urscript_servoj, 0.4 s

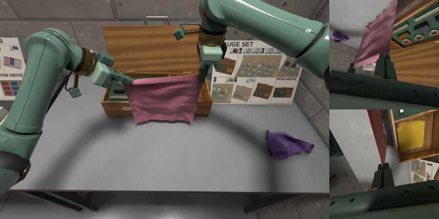R joints 91 23 -77 80 130 -126 12, 530 -121 280, -1 1 -100, 100 -3 -1, 2. L joints 44 25 -21 108 96 -108 -162, 526 122 275, 37 -60 -71, 85 52 0, 2. Torso joints 390. Base. Head 0 50. Camera 126 0 602, 64 0 -77, 0 -100 0
servoj([1.5876, 0.4090, -1.3408, 1.3954, 2.2611, -2.1947, 0.2084]) # right
rq_move(251) # right
servoj([0.7696, 0.4395, -0.3683, 1.8875, 1.6757, -1.8913, -2.8204]) # left
rq_move(251) # left
set_torso([0.390])
set_base([0.000, 0.000, 0.0000])
set_head([-0.0017, 0.8719])

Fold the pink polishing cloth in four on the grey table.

servoj([1.5386, 0.4130, -1.3175, 1.4127, 2.2078, -2.1850, 0.2062]) # right
rq_move(255) # right
servoj([0.7251, 0.4185, -0.3480, 1.8850, 1.6349, -1.8821, -2.8603]) # left
rq_move(255) # left
set_base([0.000, 0.000, -0.0001])
